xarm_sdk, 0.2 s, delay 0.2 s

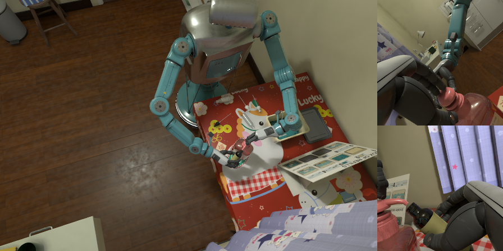R 648 -150 828, 17 88 -45, 95 -2 32, 30, tips 16 24 125, 21 68 126, 4 69 125. L 610 -53 893, 0 -37 -93, 4 93 -37, 41, tips 15 -19 125, 21 -75 125, 4 -76 126. Base. Camera 834 -537 2061, -34 17 -93, 39 92 3
right.set_servo_cartesian([647.9, -150.3, 828.5, 144.3, -56.7, 119.8])
right.set_gripper_position(262)
right.move_thumb(15.5, 23.9, 124.6)
right.move_index(20.6, 68.1, 125.8)
right.move_middle(3.9, 68.8, 124.9)
left.set_servo_cartesian([610.5, -53.0, 893.0, -158.3, 0.8, 177.8])
left.set_gripper_position(367)
left.move_thumb(15.1, -19.0, 124.5)
left.move_index(20.9, -75.1, 125.3)
left.move_middle(4.5, -75.9, 125.7)
base.move(0.0, 0.0, 0.0)

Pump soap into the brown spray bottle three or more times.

right.set_servo_cartesian([648.7, -150.3, 827.9, 144.4, -56.8, 119.7])
right.set_gripper_position(129)
right.move_thumb(17.1, 44.8, 118.6)
right.move_index(19.8, 52.1, 120.8)
right.move_middle(4.4, 63.1, 123.1)
left.set_servo_cartesian([609.2, -50.0, 880.6, -160.0, 0.0, 177.6])
left.set_gripper_position(234)
left.move_thumb(15.2, -18.6, 124.5)
left.move_index(20.9, -75.2, 125.3)
left.move_middle(4.5, -64.9, 123.7)
base.move(-0.1, -0.1, 0.0)
